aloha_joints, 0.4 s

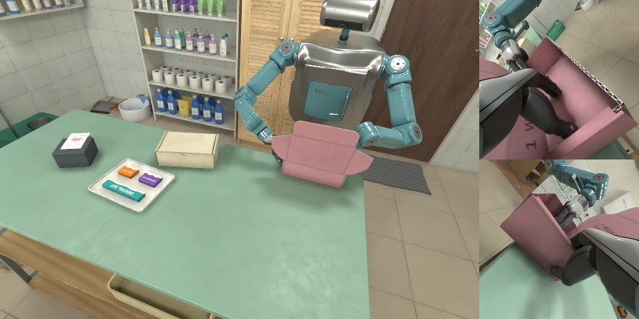R joints 59 30 -44 81 93 -65 -69, 573 -91 808, 20 29 -94, -4 96 29, 4, tips 15 39 122, 21 57 123, 4 59 124. L joints 56 24 -44 95 68 -78 -42, 523 65 798, 10 0 -100, -6 100 -1, 70, tips 15 -4 125, 20 -88 125, 4 -92 125. Torso joints 208. Base. Camera 1382 25 1465, -73 -28 -63, -38 92 3
[0.981, 0.419, -0.763, 1.651, 1.191, -1.370, -0.734, 0.73, 0.015, -0.004, 0.125, 0.020, -0.088, 0.125, 0.004, -0.092, 0.125, 1.024, 0.526, -0.771, 1.417, 1.622, -1.130, -1.209, 0.04, 0.015, 0.039, 0.122, 0.021, 0.057, 0.123, 0.004, 0.059, 0.124, 0.208, 0.000, 0.000, 0.000]

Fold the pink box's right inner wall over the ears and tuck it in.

[0.974, 0.419, -0.769, 1.644, 1.185, -1.366, -0.739, 0.77, 0.015, -0.002, 0.125, 0.021, -0.091, 0.125, 0.004, -0.092, 0.125, 0.997, 0.534, -0.745, 1.393, 1.723, -1.105, -1.283, 0.00, 0.019, 0.070, 0.105, 0.020, 0.038, 0.114, 0.005, 0.046, 0.118, 0.207, 0.000, 0.000, 0.000]
